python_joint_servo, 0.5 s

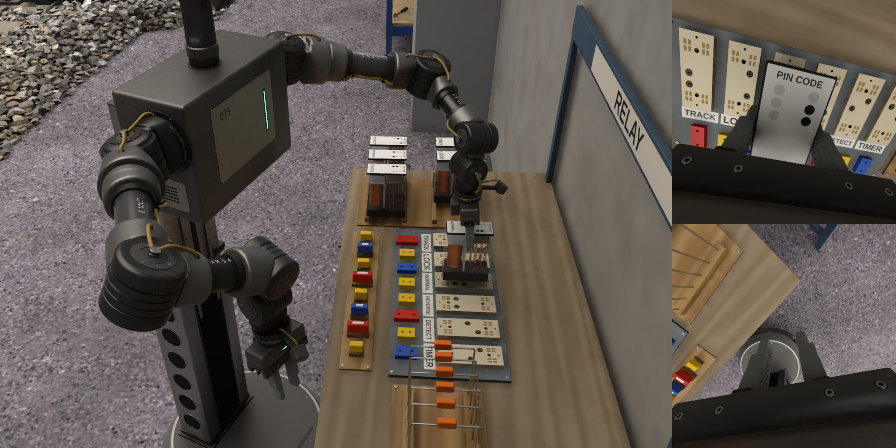R joints 100 50 -124 131 -65 -21 -3, 408 -336 267, 15 -3 -99, -20 -98 0, 30. L joints 72 45 -94 87 -69 -17 -28, 536 368 172, 9 3 -100, 38 -93 0, 56. Torso joints 904. Base. Camera 896 -1016 1255, -38 71 -60, 89 46 -3
right.servo_j([1.741, 0.881, -2.169, 2.279, -1.134, -0.361, -0.052])
right.gripper.move(0.030)
left.servo_j([1.256, 0.786, -1.642, 1.517, -1.211, -0.290, -0.489])
left.gripper.move(0.056)
torso.move(0.904)
base.move(0.000, 0.000, 0.000)

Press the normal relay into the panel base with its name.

right.servo_j([1.740, 0.883, -2.170, 2.282, -1.134, -0.363, -0.053])
left.servo_j([1.240, 0.780, -1.644, 1.502, -1.193, -0.297, -0.500])
left.gripper.move(0.045)
